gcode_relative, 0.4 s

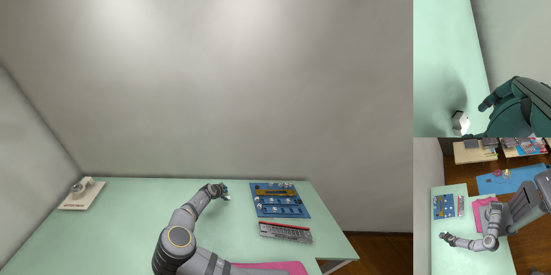R 512 68 835, -4 -57 -82, 100 -7 0, 24, tips 12 14 104, 12 65 105, 5 36 62. Base. Camera 27 163 1576, 81 3 -58, 3 -100 0

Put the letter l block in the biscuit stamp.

G91 G1 X0.8 Y-1.3 Z-18.6 A0.4 B0.0 C-1.0 S23.9
